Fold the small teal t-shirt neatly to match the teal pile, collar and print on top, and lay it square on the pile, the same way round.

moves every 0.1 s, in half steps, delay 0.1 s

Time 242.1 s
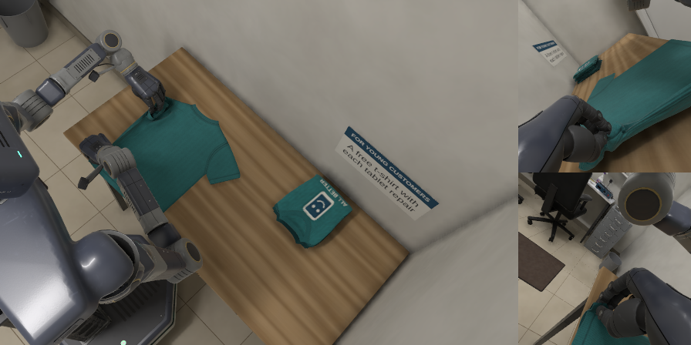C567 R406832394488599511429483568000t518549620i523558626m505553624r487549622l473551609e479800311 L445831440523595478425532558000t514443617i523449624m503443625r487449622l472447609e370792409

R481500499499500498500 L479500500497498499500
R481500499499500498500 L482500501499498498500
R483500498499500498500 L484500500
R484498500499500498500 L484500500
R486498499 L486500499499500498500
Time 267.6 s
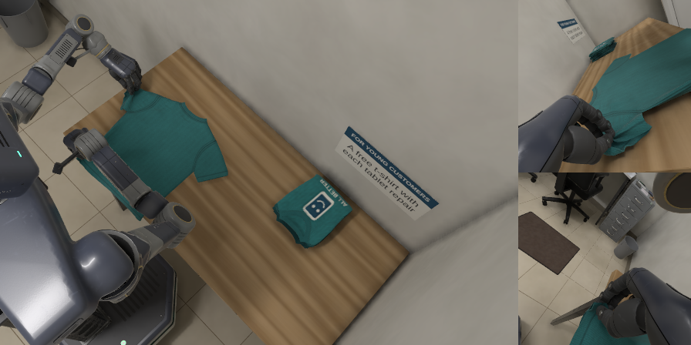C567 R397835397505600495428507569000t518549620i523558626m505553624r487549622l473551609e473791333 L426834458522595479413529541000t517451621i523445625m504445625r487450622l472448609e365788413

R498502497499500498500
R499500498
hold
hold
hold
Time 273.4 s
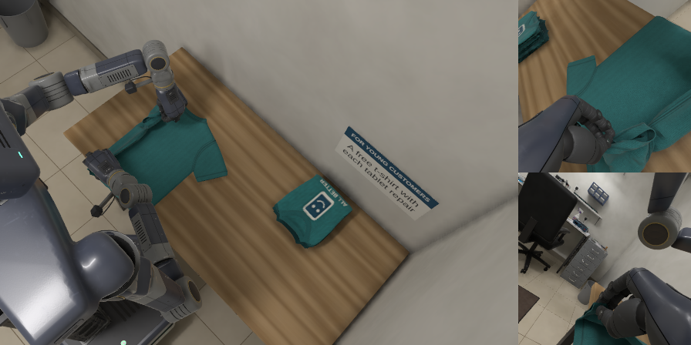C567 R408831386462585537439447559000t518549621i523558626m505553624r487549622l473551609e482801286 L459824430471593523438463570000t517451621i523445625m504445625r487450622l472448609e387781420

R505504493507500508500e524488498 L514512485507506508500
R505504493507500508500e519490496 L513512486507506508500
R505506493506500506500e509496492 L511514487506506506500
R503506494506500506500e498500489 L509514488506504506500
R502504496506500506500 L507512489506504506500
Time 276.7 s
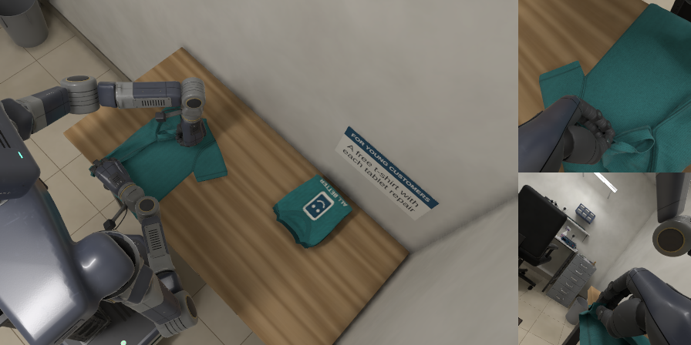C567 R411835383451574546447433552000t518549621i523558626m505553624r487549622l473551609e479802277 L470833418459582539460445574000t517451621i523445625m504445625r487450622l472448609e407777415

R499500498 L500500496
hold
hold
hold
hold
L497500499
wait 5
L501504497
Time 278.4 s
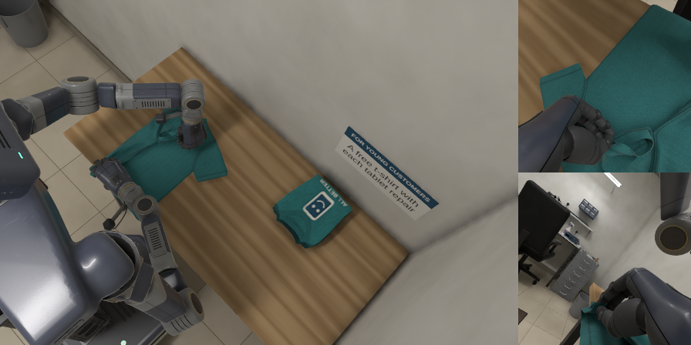C567 R412835382456579542443439555000t517546621i521560626m504555625r487555621l472556609e485799280 L470835417462585536458449576000t516455622i522444625m504444625r487444622l472442609e406778416

R501496497490500490500t497478503i500506499m500512501r500509500l500510500 L500496496492500493500t498520503i499492500m500490501r500491500l500491500
R501494497492502491500t499491501i500504500m500504500r500506500l501504500e558468545 L500496496491500492500t499507501i499496500m500497500r500497500l500497500
R498494497492500491500t500494500i500506500m500505500r500507500l501506500 L498498497492500491500t500506500i500494500m500495500r500494500l500493500
R500494496491500492500e525482527 L500498496493500492500
R506494490489500488500i500502500 L501496490491500492500i500497500
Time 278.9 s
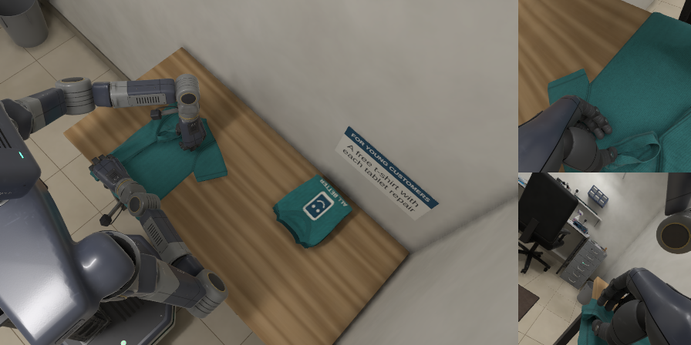C567 R413834381465587534437451560022t515528624i521566625m504565625r487566621l473567609e497793290 L471834415470591529455460580022t515472625i521435625m504435626r487434622l472432610e402780416

R513496483487500485500 L503494485490500490500
R519498480484502484500 L505492481491500489500
R519498480484500484500 L505492481490500490500
R517498481484500484500 L506494483490500490500
R517498481486500483500 L505492485490500490500
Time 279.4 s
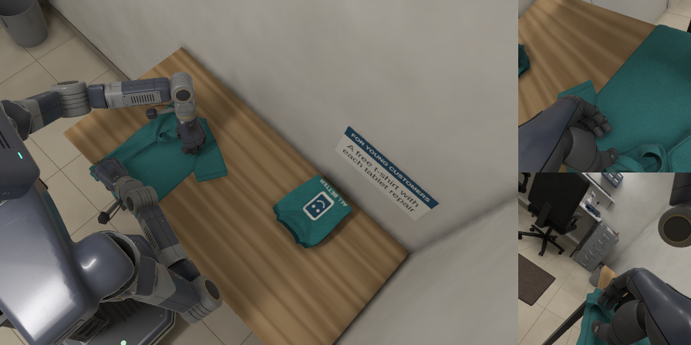C567 R418834377477595522432468566023t515528624i521566625m504566625r487566621l473568609e492796286 L473833411478595520452471583023t515472625i521434625m504434626r487433622l472431610e399782415

R518492483489500488500 L501488490490502490500
R517484481493500492500 L496484498491504492500
R517480481493500492500 L494482501493506492500
R515480482494500494500 L494482501493506492500
R515480482494500494500 L494484501491506492500
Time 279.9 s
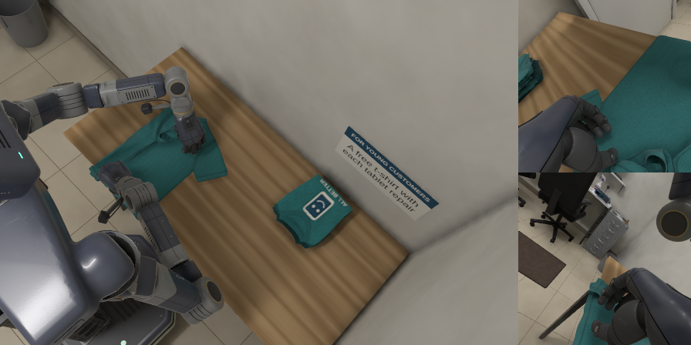C567 R424830372486598515430479568023t515528624i521566625m504566625r487566621l473568609e494794285 L473829410487598513453482587023t515472625i521434625m504434626r487433622l472431610e396784415

R517480481494500494500 L495484503491506492500
R515480482494500494500 L497484502492504493500
R513482483494500494500 L496484500493504495500
R507488489 L496490500495504496500
hold
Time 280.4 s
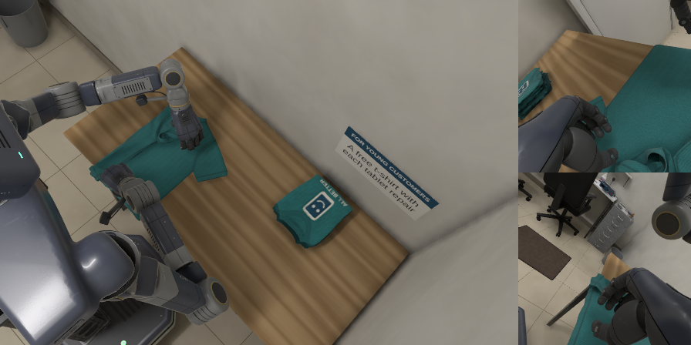C567 R428825367490599510429486569023t515528624i521566625m504566625r487566621l473568609e497792284 L472825410494600506456492590023t515472625i521434625m504434626r487433622l472431610e395784415

hold
hold
R499500498 L488498511504502502500t500501500i500498500m500498500r500499500l500499500
L476498523508504502500
L474498527510506501500i500499500
L474498527508508502500
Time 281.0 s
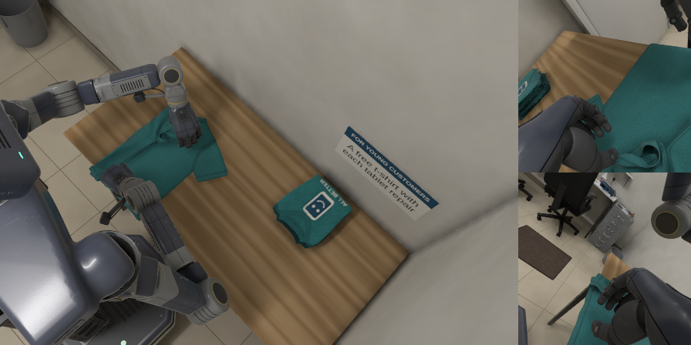C567 R428825367490599510429486569023t515528624i521566625m504566625r487566621l473568609e497792284 L469825414493599510458488590025t515473625i521433625m504433626r487433622l472431610e392784416

L473498529508508502500e487490514
L475498528508506502500e485490513
L475498528510506501500
L474500527510506501500
R499500498 L479502524505506501500
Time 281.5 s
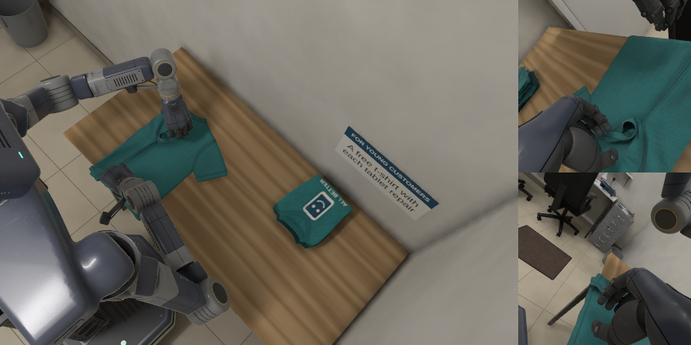C567 R428825367490599510429486569023t515528624i521566625m504566625r487566621l473568609e497792284 L462825423492598519465479591026t515473625i521433625m504433626r487432622l472431610e388782419

L482504522504504502500
L483506519505502501500
L483506519505502501500
L483506519503504501500
L483506519503504501500
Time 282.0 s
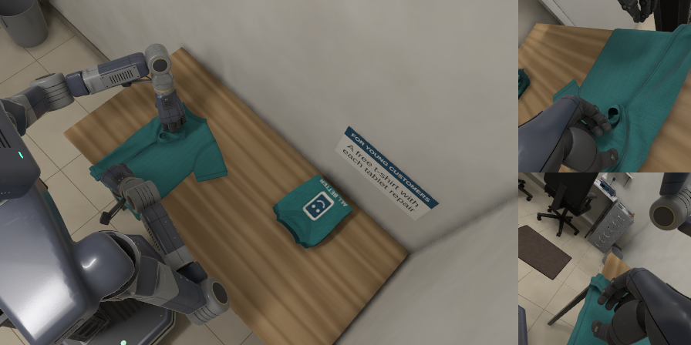C567 R428826367490599510429486569023t515528624i521566625m504566625r487566621l473568609e497792284 L457827429492597523468475592026t515473625i521433625m504433626r487432622l472431610e386782420

L488510511503502501500
L495514503503500501500
L496516498
L498518497
L496518498
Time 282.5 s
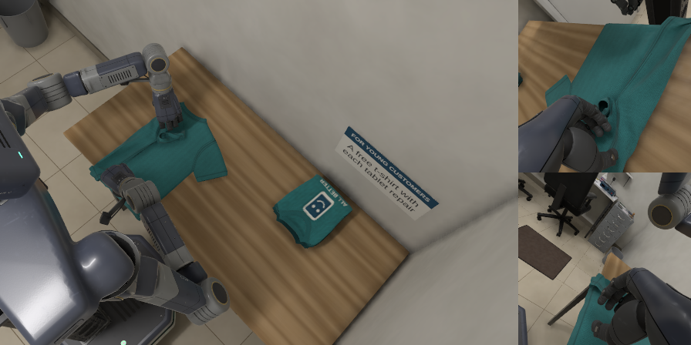C567 R428826367490599510429486569023t515528624i521566625m504566625r487566621l473568609e497792284 L455831431491596525470474592026t515473625i521433625m504433626r487432622l472431610e385783419

L498516497
L500510493
L503504485
L505500481
L505500481
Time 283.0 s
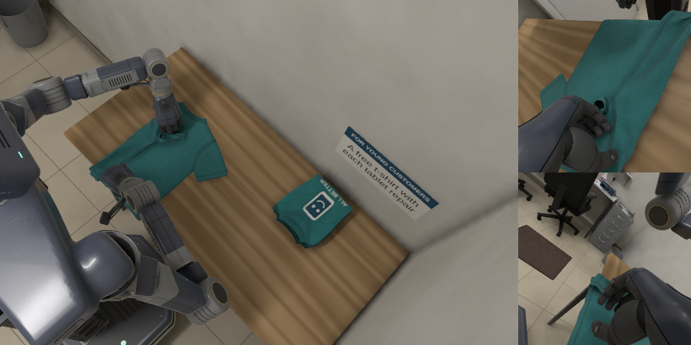C567 R428826367490599510429486569023t515528624i521566625m504566625r487566621l473568609e497792284 L456834429491596525470474592026t515473625i521433625m504433626r487432622l472431610e385784417

L503500482
L503500482
L505500481
L505500481
L503500482
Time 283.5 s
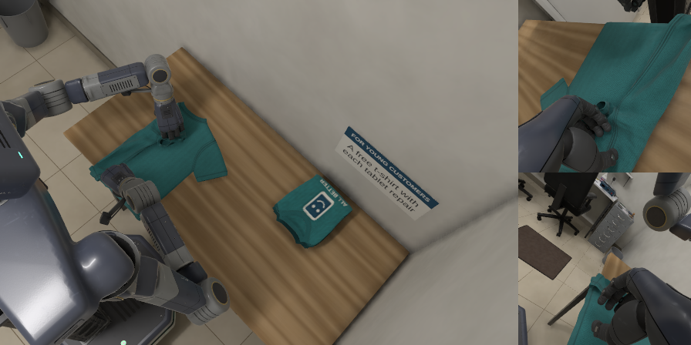C567 R428826367490599510429486569023t515528624i521566625m504566625r487566621l473568609e497792284 L457834424491596525470474592026t515473625i521433625m504433626r487432622l472431610e385786416

L503500482
L503502482
L505502481e503498501
L505500481
L504500484
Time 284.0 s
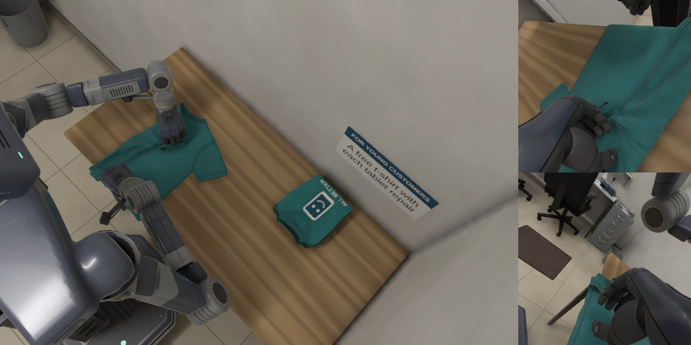C567 R428825367490599510429486569023t515528624i521566625m504566625r487566621l473568609e497792284 L459835419491596525470474592025t515473625i521433625m504433626r487432622l472431610e385786415

L505500481
L505500481
L505500481
L505500481
L505502481
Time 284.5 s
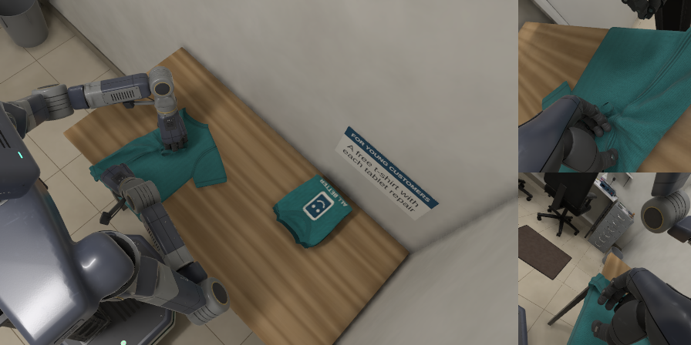C567 R428826367490599510429486569023t515528624i521566625m504566625r487566621l473568609e497792284 L461835415491596525470474592025t515473625i521433625m504433625r487432622l472431610e387787414

L503500482
L505490488496494498500
L508482493491488496500
L507478496488484495500
L505476497490484494500
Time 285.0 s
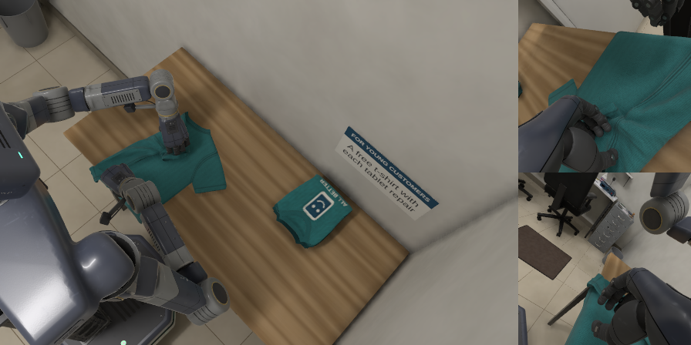C567 R428826367490599510429486569023t515528624i521566625m504566625r487566621l473568609e497792284 L463833412492598520464478591025t515473625i521433625m504433626r487432622l472431610e387788413

L506476499490486494500
L508476498491486496500
L507476496491486496500
L507478496491486496500
L503486498494492497500
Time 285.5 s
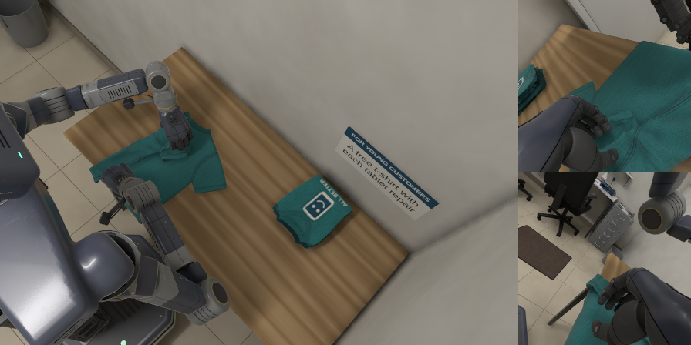C567 R428826367490599510429486569023t515528624i521566625m504566625r487566621l473568609e497792284 L465827411494599509450489586025t515473625i521433625m504433626r487432622l472431610e386789413

hold
hold
hold
L496498505500498500500t500503500i500497500m500497500r500497500l500497500
L494498510499498498500
L493498516499498498500
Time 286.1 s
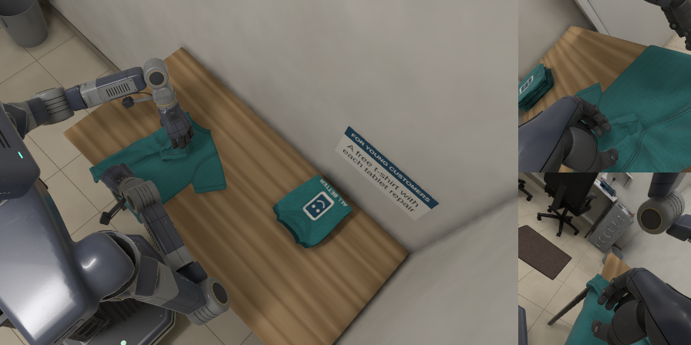C567 R428826367490599510429486569023t515528624i521566625m504566625r487566621l473568609e497792284 L465825412495600507448492585030t515475625i521431625m504431626r487430622l472429610e385789412

L491496521497498499500
L491496524496496498500
L491496524497496495500
L491498524495496496500
L492500526496494498500
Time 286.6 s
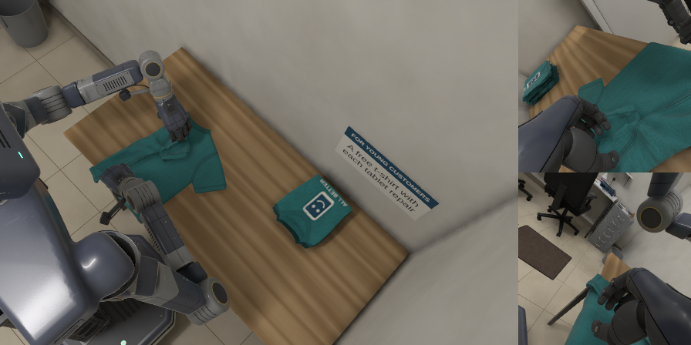C567 R428826367490599510429486569023t515528624i521566625m504566625r487566621l473568609e497792284 L463825418498600504445496583031t515476625i521430625m504430626r487430622l472428610e383789413

L492502526496494498500
L493504525495494496500
L494506522495494496500
L495510519495496496500
L495514515495496496500
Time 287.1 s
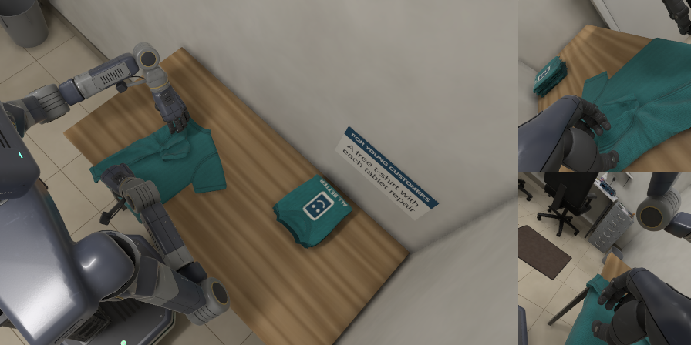C567 R428826367490599510429486569023t515528624i521566625m504566625r487566621l473568609e497792284 L461827425501600499440502580031t515476625i521430625m504430626r487430622l472428610e382788414

L496516514496494498500
L497518511496494498500
L498518508495494496500
L498518504e495502499
L498520504498496497500e496500500
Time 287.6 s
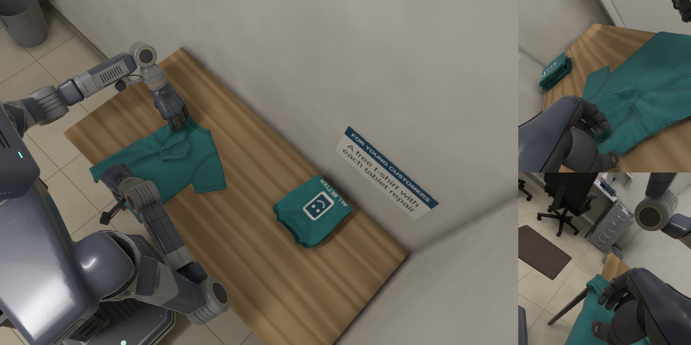C567 R428826367490599510429486569023t515528624i521566625m504566625r487566621l473568609e497792284 L461831428504600495436507577031t515476625i521430625m504430626r487430622l472428610e381790413

L499518503498496497500
L498516501496496498500
L499514498
L499512498499498498500
hold
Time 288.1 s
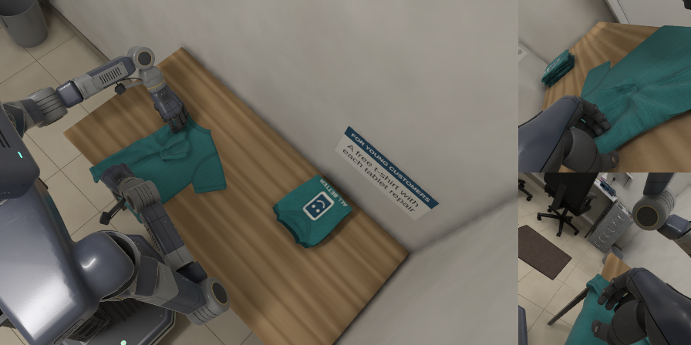C567 R428826367490599510429486569023t515528624i521566625m504566625r487566621l473568609e497792284 L461836429507599492435510575031t515476625i521430625m504430626r487430622l472428610e380790411

hold
hold
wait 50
Lt500497500m500501500r500505500l501505500
L497500499501500502500t501491498i500503499m500502499r500506500
Lt500497500i500501500m500501500
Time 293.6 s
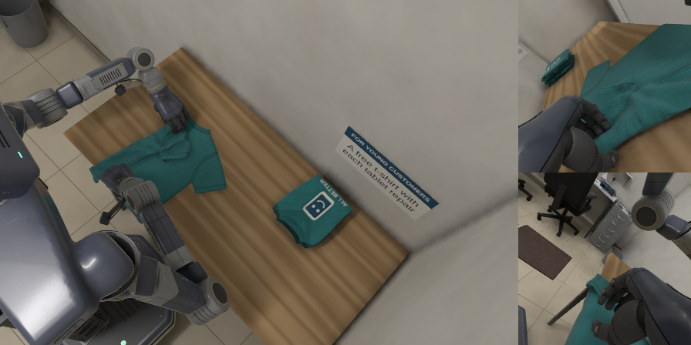C567 R428826367490599510429486569023t515528624i521566625m504566625r487566621l473568609e497792284 L461837429507600493434510575028t515473624i521431625m504430625r487433622l473431610e380791411

L497498499t501491498i500504499m500503499l500502500
L498498501503500501500t500500501i500501501m500503501
L498498501t500498500i500503500m500505500r500502500l500503500
L497498499501500502500i500503501m500504500
L496500500t500498500i500505500m500506499r500504500l500504500
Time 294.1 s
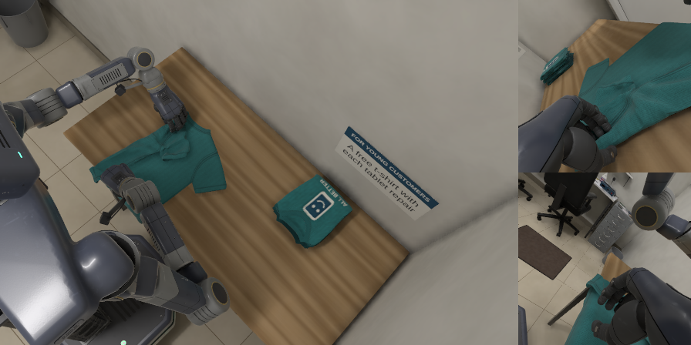C567 R428826367490599510429486569023t515528624i521566625m504566625r487566621l473568609e497792284 L460837429505600494434508575018t515469624i521435625m504436625r487437622l473435610e380790412

L498500501501502502500m500504500
L498500501503502501500t500496499i500503499m500501500r500504500l500504500
L497500499503500501500t501486496i500508498m500503499r500504500l500504500
Lt502476491i499513496m501506498
L496498500501500502500t502477490i499513495m501507497
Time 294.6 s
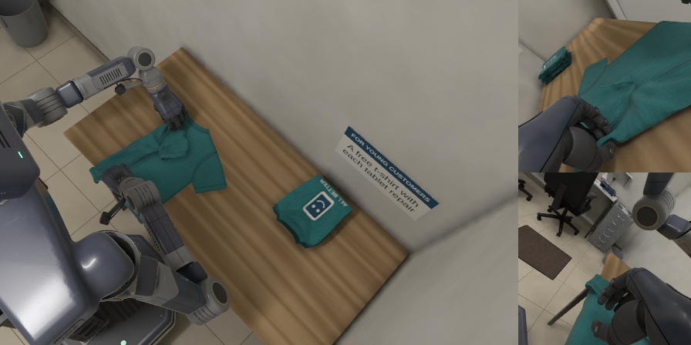C567 R428826367490599510429486569023t515528624i521566625m504566625r487566621l473568609e497792284 L460837430504600495434507575002t516458622i521442624m504440624r487442622l472441610e380790412

Lt502482492i499511496m500506498r500502500l500502500
L498500501501500502500i500512496m500506498
L498500501
L497500499503500501500t502482492i500513496m500507498r500502500l500502500
Lt502481491i499513495
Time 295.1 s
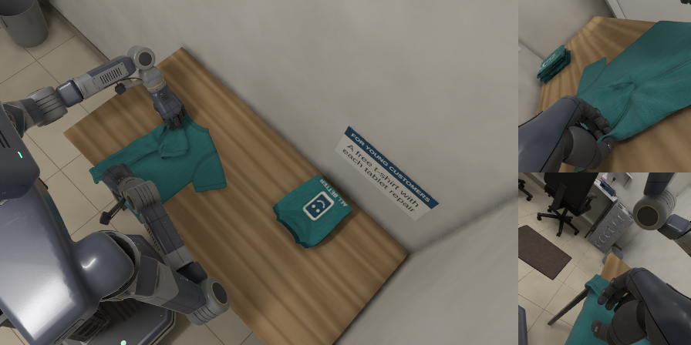C567 R428826367490599510429486569023t515528624i521566625m504566625r487566621l473568609e497792284 L459837430503600496434505575000t516457622i522442625m504442625r487445622l472443610e380790412

L499498498500500500500i499514495r500502500
Lt502480491m501507497r500502499l500502500
L499500498
Lm501507497
Lt502479490i498515494m500508497r500501500
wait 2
L499498498499500498500r500501500l500501500
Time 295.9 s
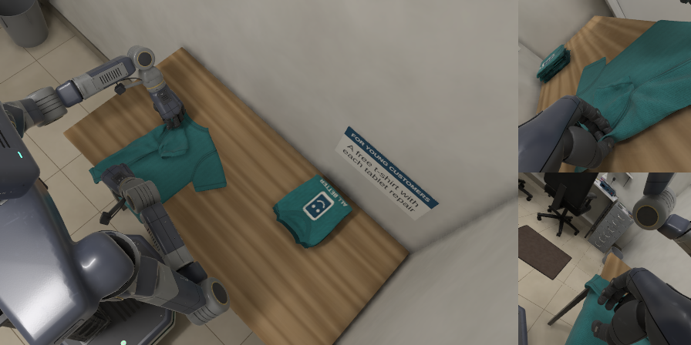C567 R428826367490599510429486569023t515528624i521566625m504566625r487566621l473568609e497792284 L459837430503600496434505575000t516457622i521442625m503443625r487447621l472446610e380790412

L498496501495500496500
L497496502494500494500
L496494505493498492500
L494494506490498490500
L494494506490500490500
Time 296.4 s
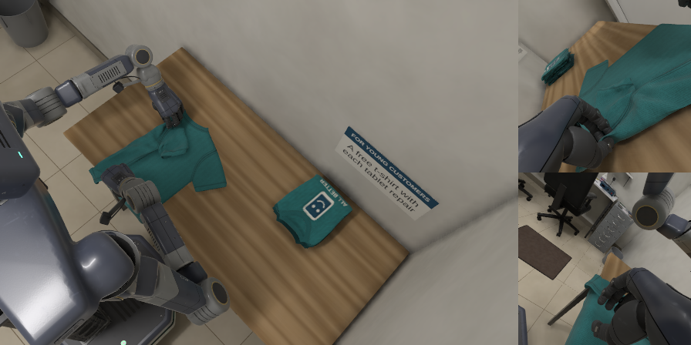C567 R428826367490599510429486569023t515528624i521566625m504566625r487566621l473568609e497792284 L459836431509599491434513574000t516457622i521442625m503443625r487448621l472446610e380790412

L494494506487500489500
L492494507487498489500
L493496508486498487500
L493496508486498487500
L492496509488498486500
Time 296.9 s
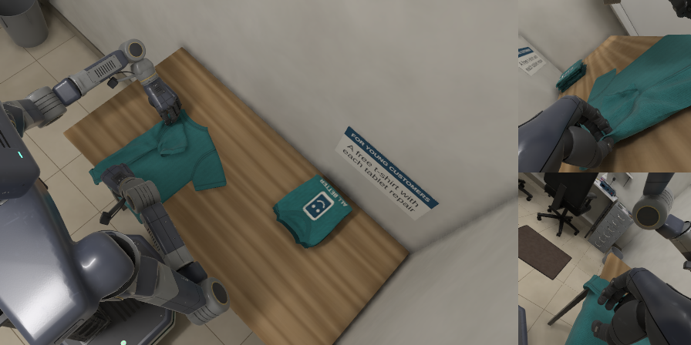C567 R428826367490599510429486569023t515528624i521566625m504566625r487566621l473568609e497792284 L458835433520596478436529571000t516457622i521442625m503443625r487448621l472447610e380790412

L492498509489500488500
L492498509487500489500
L492500507490498490500
L492500507491498492500
L492500507491500492500
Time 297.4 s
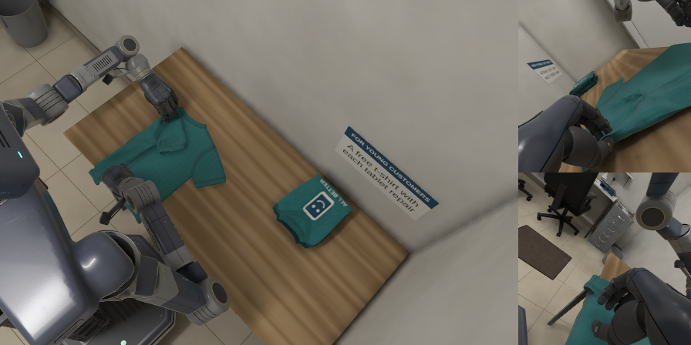C567 R428826367490599510429486569023t515528624i521566625m504566625r487566621l473568609e497792284 L456835435530590468439544566000t516457622i521442625m503443625r487448621l472447610e381789413

L494500506494500494500
L497500502495500496500
hold
hold
L499498498
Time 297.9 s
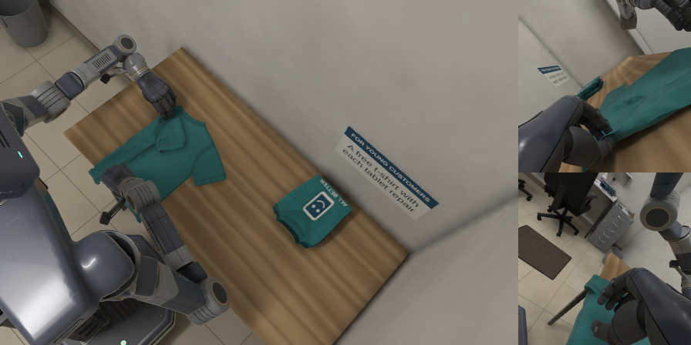C567 R428826367490599510429486569023t515528624i521566625m504566625r487566621l473568609e497792284 L455835437534587463441550563000t516457622i521442625m503443625r487448621l472447610e382787415

hold
hold
L497502502499498498500
L495504503495498496500
L495504503495500496500
L495504503495500496500
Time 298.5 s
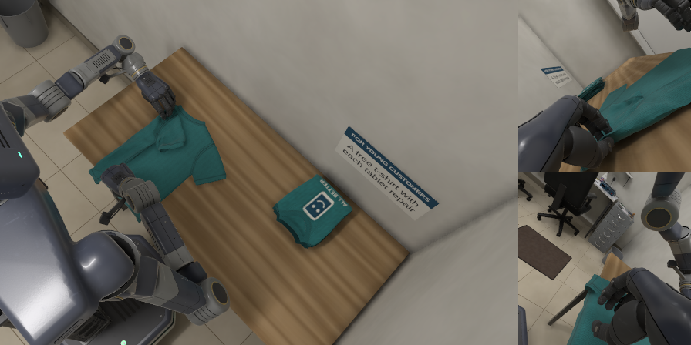C567 R428826367490599510429486569023t515528624i521566625m504566625r487566621l473568609e497792284 L454836437536585462442553562000t516457622i521442625m503443625r487448621l472447610e383787415

L493504504495500496500
L493502504498500497500
L495498503t501486494i499512496m501505498r500499500l500498500
L496496500504500502500t499500500i499503499m501500500r500493500l500495500
L496496500505500504500t499509502i500498500m501496500r500491500l500491500
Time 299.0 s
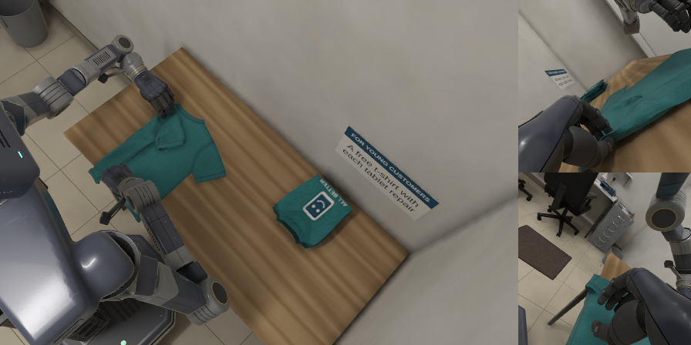C567 R428826367490599510429486569023t515528624i521566625m504566625r487566621l473568609e497792284 L453836439538584461443554561000t516457622i521442625m504443625r487447621l472445610e384785416

L496496500505500504500t499511502i500497500m500496500r500492500l501494500
L496494500t499515502i500492500m500492500r500492500l500493500
L496494500503500505500t499507501i500496500m500496500r500496500
L496494500505500504500t500506500i500494500m500494500r500494500l500492500
L496494500505500504500t500504500
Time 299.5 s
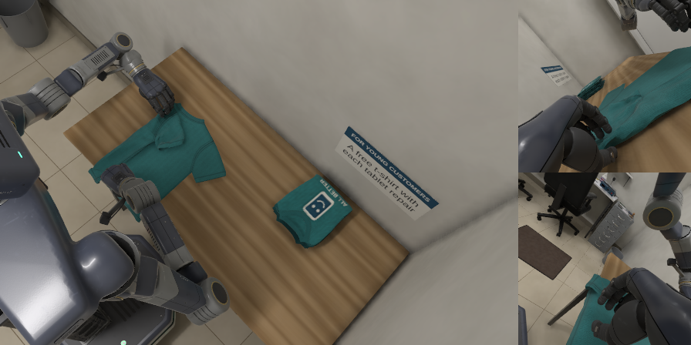C567 R428826367490599510429486569023t515528624i521566625m504566625r487566621l473568609e497792284 L452835440534587464440550563021t515471624i521436625m504435625r487435621l472434610e382786416

L497494502504500502500t500503500
L497494502505500504500t500501500
L497490499509500508500
L496484498513500511500
L495482496514500513500e479502500
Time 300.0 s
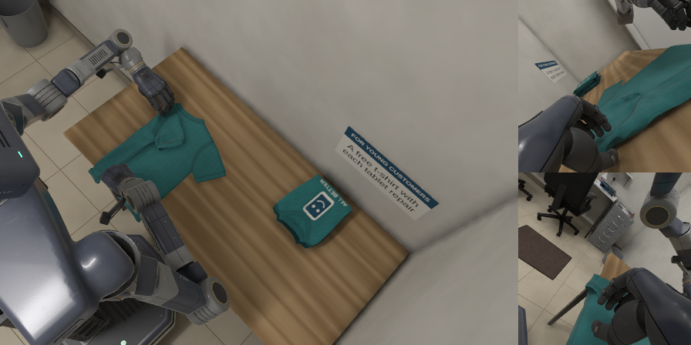C567 R428826367490599510429486569023t515528624i521566625m504566625r487566621l473568609e497792284 L451833441527592472437539567026t515474624i521433625m504433625r487432621l472430610e379787415

L495482496514500513500
L498482497514500513500
L498482497512500514500
L499482491515502514500
L501480486518502515500
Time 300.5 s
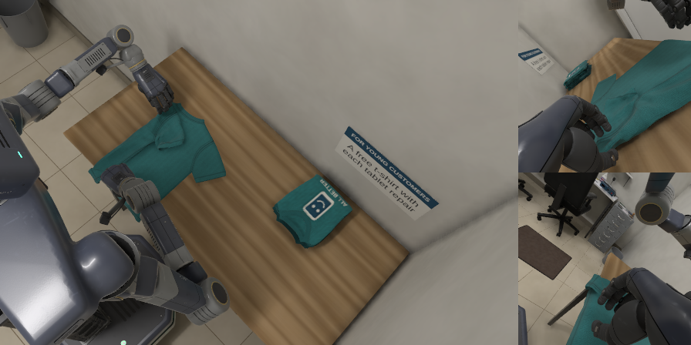C567 R428826367490599510429486569023t515528624i521566625m504566625r487566621l473568609e497792284 L450829440516597483434523571026t515474624i521433625m504433625r487432621l472430610e375788415

L503478482516502516500
L504478484515504514500
L504480484517504513500
L503482485515502514500
L501488490509502508500
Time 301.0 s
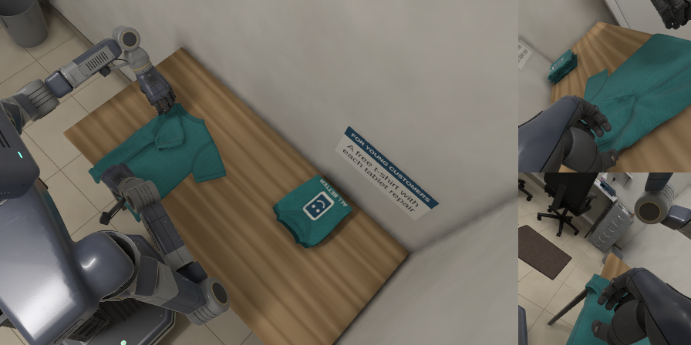C567 R428826367490599510429486569023t515528624i521566625m504566625r487566621l473568609e497792284 L451823437501600500434501575026t515474624i521433625m504433625r487432621l472430610e375787416

L501496495504502502500
hold
L499498498
B500500499
B497501491
B492503476
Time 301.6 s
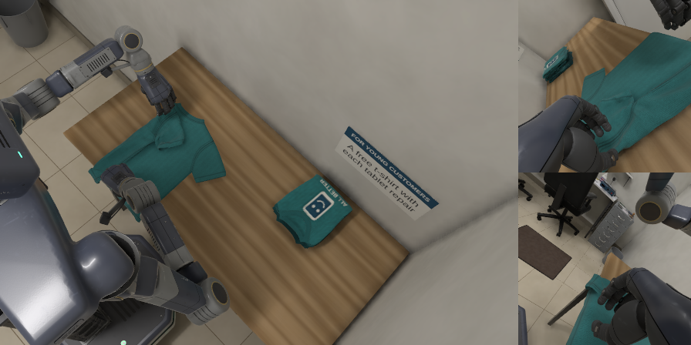C567 R428826367490599510429486569023t515528624i521566625m504566625r487566621l473568609e497792283 L452823436500600500435500576026t515474624i521433625m504433625r487432621l472430610e376787416

B486505460
B481507447
B478508439
B477509434
B478509434
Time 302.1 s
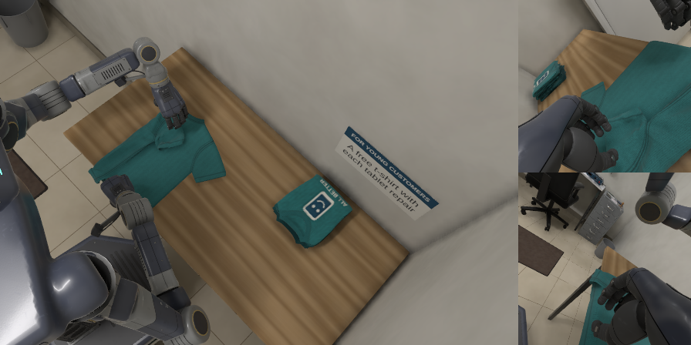C567 R428825357492599512443486581023t515528624i521566625m504566625r487566621l473568609e478792259 L464823421500600500449500586026t515474624i521433625m504433625r487432621l472430610e387787414

B479508439
B483507449
B487505463
B493503478
hold
